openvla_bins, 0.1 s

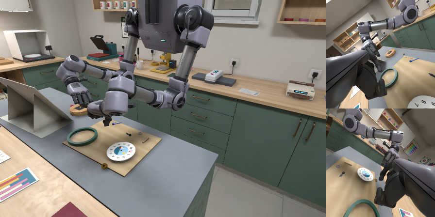R -362 0 868, 24 95 18, 64 -1 -77, 10, tips 16 28 108, 22 62 109, 5 44 74, -11 40 66, -27 38 59. L -262 50 775, -27 70 66, 63 65 -43, 10, tips 16 -28 108, 22 -62 109, 5 -44 74, -11 -40 66, -27 -38 59. Base. Camera 1453, 2 -89 -46

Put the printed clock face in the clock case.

128 130 129 128 128 128 24 128 128 128 128 128 128 128 128 128 128 128 128 128 128 128 128 130 129 128 128 128 24 128 128 128 128 128 128 128 128 128 128 128 128 128 128 128 128 128 128
